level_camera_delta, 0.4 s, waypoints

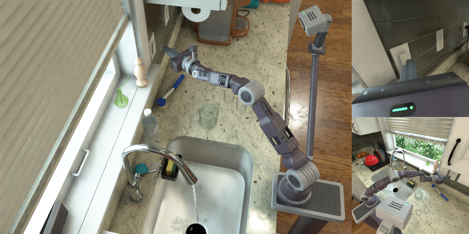R -83 1020 1149, -64 12 76, 76 0 65, 0. Camera 1288, -3 80 60, 100 4 0

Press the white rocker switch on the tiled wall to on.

R489502521500502500500
